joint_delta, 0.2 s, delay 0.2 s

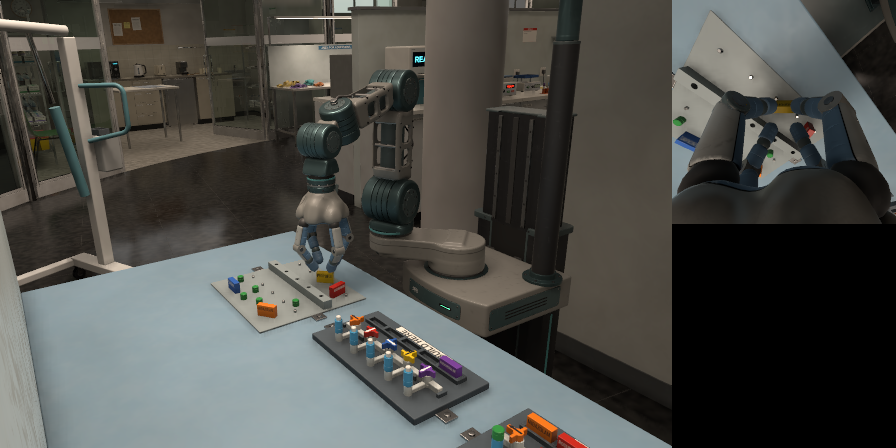R joints 49 -70 -10 122 -1 68 -69, 418 -25 56, -1 0 -100, -1 100 0, 32, tips 0 -26 158, 26 0 158, 0 26 158, -26 0 158. Torso joints 497. Base. Camera 928 916 502, -47 -82 -32, -86 51 -3

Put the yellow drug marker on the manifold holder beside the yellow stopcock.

R502497513532501455500498t500502500i497500500m500497500r503500500 B500500500
